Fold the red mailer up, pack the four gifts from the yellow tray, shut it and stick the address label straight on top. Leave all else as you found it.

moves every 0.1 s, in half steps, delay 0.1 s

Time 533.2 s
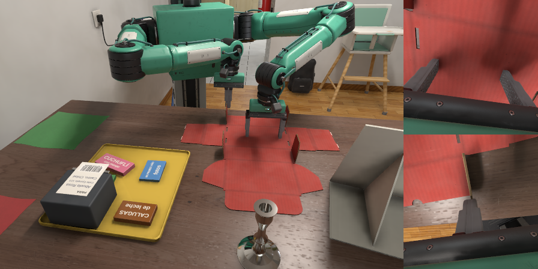C532 R524614482499599489401500513000e444556442 L551625441500600499401500514100e619541499

R493472461
R494478457500500500500
R492484451502500500500
R492490451502500498500
R491498449504502498500
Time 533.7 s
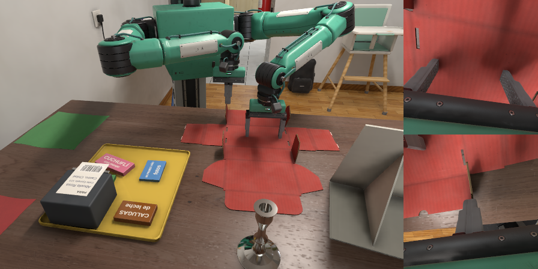C532 R522607472499600491401500512000e437553441 L551625441500600499401500514100e619541499

R491506449508502501500
R492514453510500499500e476512500
R494522457510500499500
R493528463
R495532469504500500500
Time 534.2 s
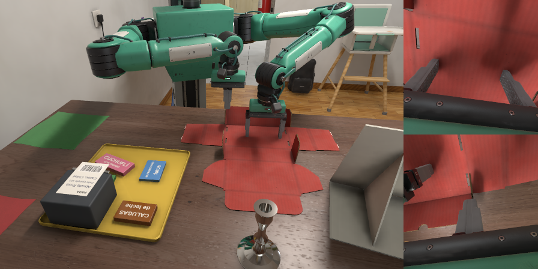C532 R521606459500600498401500513000e430554441 L551625441500600499401500514100e619542499

R497510486
R498486496
R496468476
R493464449
R489480425
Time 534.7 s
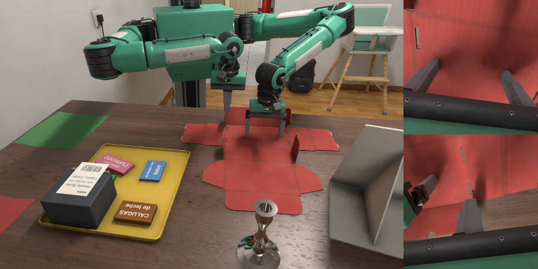C532 R520603453500600500401500513000e428554441 L551625441500600499401500514100e619542499

R488494407e482494500
R487500400
R487502402
R487514402
R486526404
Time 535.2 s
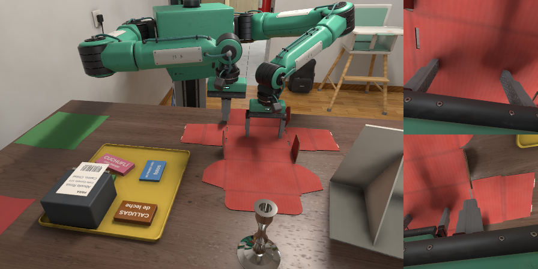C532 R517601428500600501401500513000e425553441 L551625441500600499401500514100e619541499

R488544415
R490554429e512522499
R494540459e510514499
hold
R500500500
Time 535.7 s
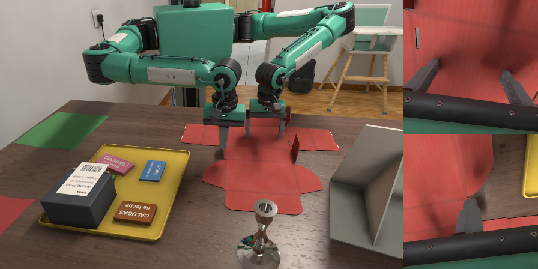C532 R514611408500600501401500513000e427558441 L551625441500600499401500514100e619541499

hold
R500502500
R502516502
R501530506
R503532512
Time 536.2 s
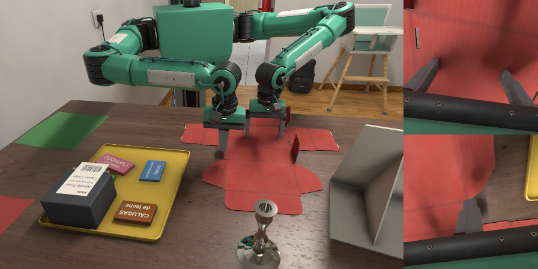C532 R514614408500600500401500513000e427559441 L551625441500600499401500514100e619541499

R503524516
R501512512
R499500506
R501480512498500500500
R502464520
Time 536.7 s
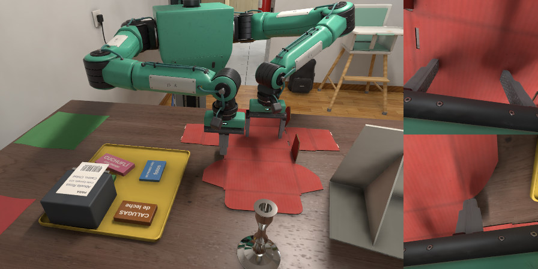C532 R514617410500600499401500513000e426562441 L551625441500600499401500514100e619541499

R505458531496500500500
R507462539494500501500
R506470545490498501500
R506476547486498503500
R506484549484500503500e504478500
